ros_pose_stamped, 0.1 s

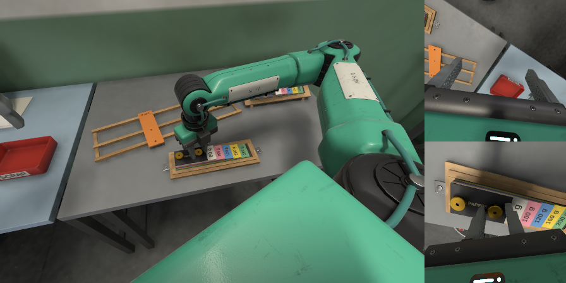R 427 -201 56, -1 0 -100, 5 -100 0, 33. L 462 152 320, 0 0 -100, 0 100 0, 110. Base. Camera 118 -43 520, 53 -36 -77, -56 -83 0
right_pose: {position: {x: 0.4266, y: -0.2008, z: 0.0561}, orientation: {x: -1.000, y: -0.023, z: 0.004, w: 0.000}}
right_gripper: {position: 0.0334}
left_pose: {position: {x: 0.4617, y: 0.1519, z: 0.3195}, orientation: {x: 0.000, y: -1.000, z: -0.001, w: 0.001}}
left_gripper: {position: 0.1100}
base: {forward: 0.0000, left: 0.0000, turn_left: 0.000}

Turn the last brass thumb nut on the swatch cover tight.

right_pose: {position: {x: 0.4266, y: -0.2005, z: 0.0563}, orientation: {x: -0.967, y: -0.256, z: 0.004, w: 0.000}}
left_pose: {position: {x: 0.4616, y: 0.1519, z: 0.3192}, orientation: {x: 0.000, y: -1.000, z: -0.001, w: 0.000}}
